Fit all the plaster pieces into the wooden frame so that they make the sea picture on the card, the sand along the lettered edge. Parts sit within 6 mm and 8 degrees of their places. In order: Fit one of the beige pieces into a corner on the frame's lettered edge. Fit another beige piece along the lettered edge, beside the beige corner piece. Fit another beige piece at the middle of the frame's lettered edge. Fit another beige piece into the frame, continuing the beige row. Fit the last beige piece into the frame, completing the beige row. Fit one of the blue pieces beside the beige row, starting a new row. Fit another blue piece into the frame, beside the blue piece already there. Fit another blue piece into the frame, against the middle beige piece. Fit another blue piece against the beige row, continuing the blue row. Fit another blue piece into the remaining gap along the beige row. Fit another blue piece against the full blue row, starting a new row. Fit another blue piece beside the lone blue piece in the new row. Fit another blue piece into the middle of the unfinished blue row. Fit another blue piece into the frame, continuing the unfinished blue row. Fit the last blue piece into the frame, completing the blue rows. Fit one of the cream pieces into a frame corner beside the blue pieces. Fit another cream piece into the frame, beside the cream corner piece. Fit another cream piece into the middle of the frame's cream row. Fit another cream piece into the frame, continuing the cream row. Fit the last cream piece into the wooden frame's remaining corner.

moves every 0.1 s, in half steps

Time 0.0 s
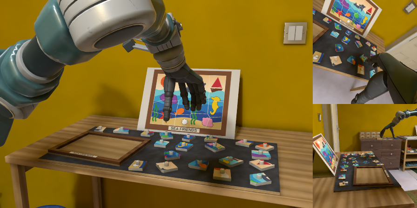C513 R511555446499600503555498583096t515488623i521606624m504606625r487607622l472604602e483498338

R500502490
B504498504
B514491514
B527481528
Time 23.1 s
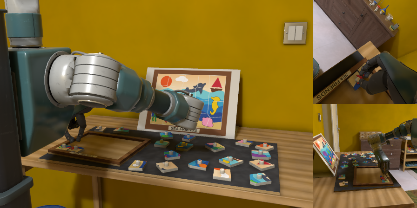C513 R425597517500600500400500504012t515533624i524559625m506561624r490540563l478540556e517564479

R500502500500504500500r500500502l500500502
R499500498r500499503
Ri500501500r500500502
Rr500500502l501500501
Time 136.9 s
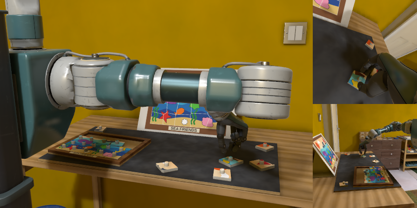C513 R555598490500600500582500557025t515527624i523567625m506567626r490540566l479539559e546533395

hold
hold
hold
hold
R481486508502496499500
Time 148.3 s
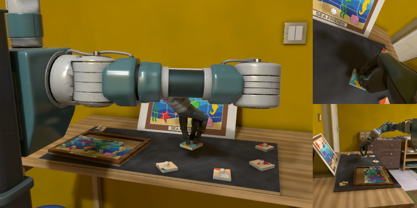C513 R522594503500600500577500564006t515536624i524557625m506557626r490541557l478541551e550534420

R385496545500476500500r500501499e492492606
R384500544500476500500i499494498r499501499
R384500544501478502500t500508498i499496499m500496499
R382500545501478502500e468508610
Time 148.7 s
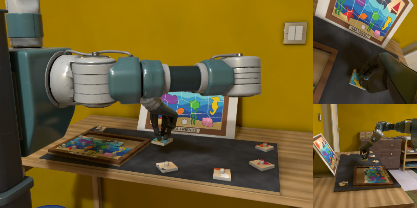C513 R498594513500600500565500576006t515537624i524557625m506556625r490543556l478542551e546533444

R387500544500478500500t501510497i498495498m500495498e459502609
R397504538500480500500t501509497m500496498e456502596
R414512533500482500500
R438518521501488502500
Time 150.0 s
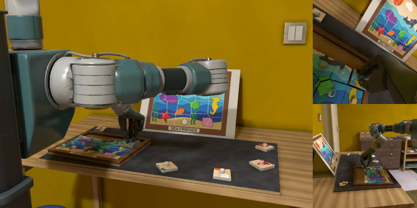C513 R472601524500600500551500586006t515536624i523558625m506556625r489543556l478542551e534538469

R498514497
R496512495
R496510495
hold
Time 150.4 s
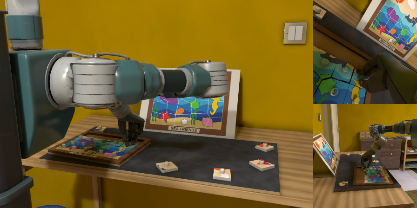C513 R472603523500600500551500586006t515536624i523558625m506556625r489543556l478542551e534540469

hold
Rt500507498i500496499m500497499
Rt500502500i500499500m500499500
Rt500499500i500501500m500501500
R499500498t500499500i499501500
Rt500498500i499502500m500502500
Rt500497500i500502500m500503500
Rt500493500i500506500m500507500r500499501l500499501
Rt500490500i500509500m500510500r501497503
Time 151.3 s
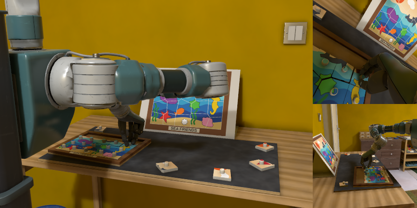C513 R472603523500600500551500586013t515533624i523561625m506560626r489542556l478541551e534540469

Rt500490500i500507500m500507500r500498506l501498505
Rt499492500i500505500l501499504
Rt499496500i501503500r500500503l501498504
Rt500501500r500500502l500500504
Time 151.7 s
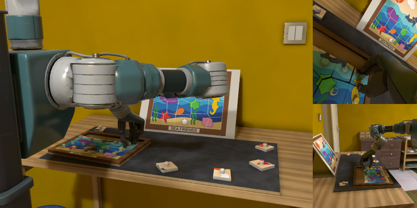C513 R472603523500600500551500586030t515523624i523568625m506567625r490540562l478539556e534540469

Rt500503500m501500500r500500502
Rt500504500r500500502
R497496500t500504500i500499500r500500502l501500502
R500482500r500500502
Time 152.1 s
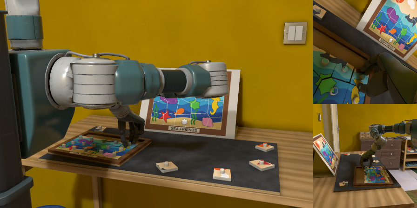C513 R472603523500600500551500586027t515526625i524570625m507567625r490540564l478539559e534540469

R510468500500504500500i500497500r500500502
R544462498500514500500t500499500e521474468
R582466496499524498500t500499500e536470446
R609480495502532499500e540480428
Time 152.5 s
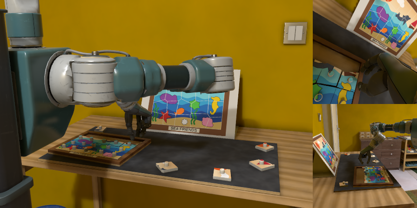C513 R481596523500600500559500581025t515527624i524567625m507567625r490540566l479539560e538535463

R620494494500536500500e537492425
R627498496499536498500
R626500494499536498500
R626496497502538499500
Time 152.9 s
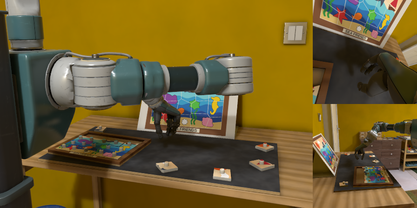C513 R508595522500600499578501563025t515527624i524567625m507567625r490540566l479539560e545534447

R624500496502538499500e515496448
R626500494500538497500e512490454
R626498494500538497500
R626498494499538498500
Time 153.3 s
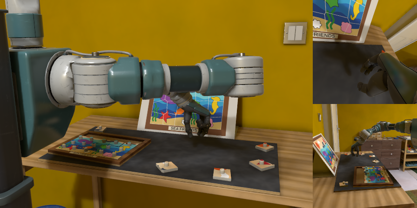C513 R532595521500600500591500542025t515527624i524567625m507567625r490540566l479539560e548533438

R627498496499536498500
R627498496500536497500
R626498494502538499500e500500503
R624498496502538499500e498494514
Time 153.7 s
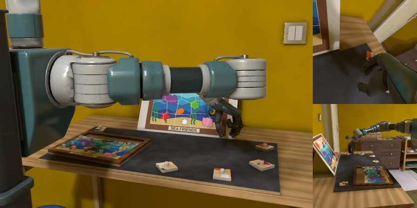C513 R559595520500600499599501516025t515527624i524567625m507567625r490540566l479539560e548533435

R622498495500536497500
R612500496500534497500
R597506497500530497500
R570514498500520497500
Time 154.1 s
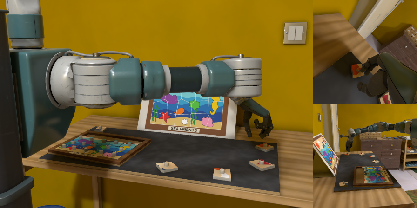C513 R587596519499600500599501487025t515527624i524567625m507567625r490540566l479539560e547534441

R543518499500512497500
R517512499500506497500
hold
hold
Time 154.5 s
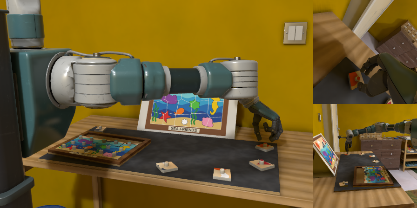C513 R594599519500600499598500481025t515527624i524567625m507567625r490540566l479539560e546535444

hold
hold
R497512502t500505500i500495500m499495500
R497522505
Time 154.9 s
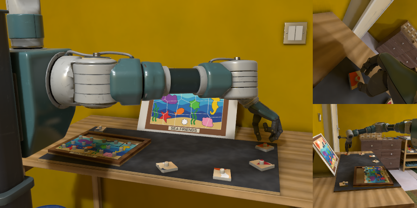C513 R594600519500600499598500481024t515527624i524566625m507566625r490540566l479539560e546536445

R498524504t500505500i500495500m500495500
R498518501t500505500i500495500m500495500
R499510498t500505500i500495500m500495500
Rt500505500i500495500m500495500
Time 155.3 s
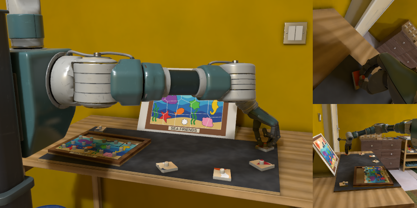C513 R594604520500600499598500481011t515534625i524559626m506559626r490540566l479539560e546538446

Rt500505500i500494500m500494500
Rt500500499i499494500m500499500
R496500498t500505498i499498499m500498498l500500499
Rt501510496i498498498m500496497r500500498l500500498
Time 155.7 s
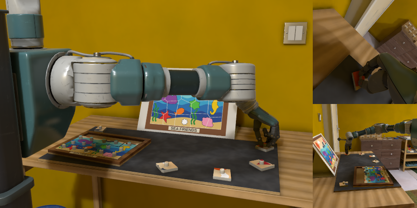C513 R594604520500600500598500481008t515534625i524555626m506557626r490540566l479539560e546538446

Rt501513497i499498498r500500497l501500497
Rt501509498
R499494498r500500497l501500497
R497488500i499496498r500500497
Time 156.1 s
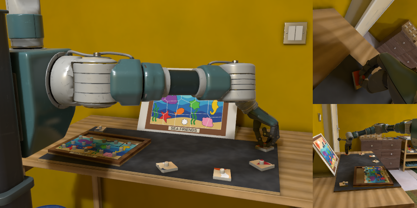C513 R594604520500600499598500481006t515536624i524557625m507558625r490540563l479539557e546538446

R490470500501496502500l500500498
R477454503500488500500t500509497m499495498r500500497l500500498e505476483
R452450507500472500500l500500498
R427458514500454500500r500501497l500501498
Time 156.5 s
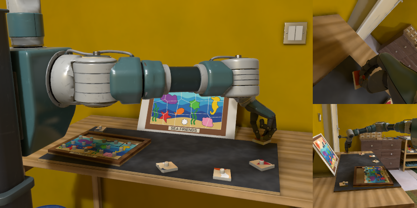C513 R589596521500600500600500491006t515536624i524557625m506558625r490540559l479539554e547533442

R412476519500444500500i499495499l500501498
R405492519500440500500t501510497m500494498r500501498
R402500522500438503500i499494498m500494497r500501499l500501498
R401500520500438503500t501511496r500501499
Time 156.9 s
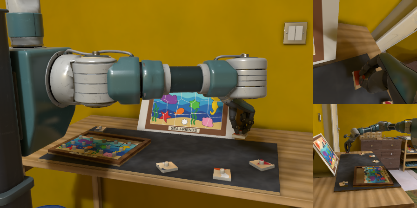C513 R570594525500600500594500534006t515536624i524556625m506557625r490541557l478540552e549533434

R402498519501438502500l500501499e503496482
R402498519501438502500r499501499e503494488
R404498520500438500500
R402500522500438500500
